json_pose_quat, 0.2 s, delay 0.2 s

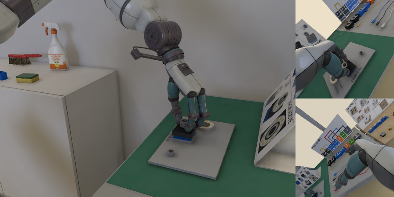R 700 -40 282, -9 93 -36, 93 -5 -36, 119, tips 21 -14 152, 30 130 154, 6 130 155. L 479 635 65, 0 0 -100, -100 4 0, 27, tips 21 -34 153, 34 -82 155, 9 -82 154. Camera 942 123 406, -72 59 -37, 64 76 -4
{"right": {"position": [0.700, -0.040, 0.282], "rotation": [0.487, -0.664, -0.488, -0.289], "gripper": 0.119, "thumb": [0.021, -0.014, 0.152], "index": [0.030, 0.130, 0.154], "middle": [0.006, 0.130, 0.155]}, "left": {"position": [0.479, 0.635, 0.065], "rotation": [0.001, 0.693, -0.721, -0.001], "gripper": 0.027, "thumb": [0.021, -0.034, 0.153], "index": [0.034, -0.082, 0.155], "middle": [0.009, -0.082, 0.154]}}

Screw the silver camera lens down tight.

{"right": {"position": [0.701, -0.041, 0.282]}, "left": {"position": [0.479, 0.634, 0.065], "rotation": [-0.002, 0.769, -0.640, -0.002], "middle": [0.009, -0.081, 0.154]}}
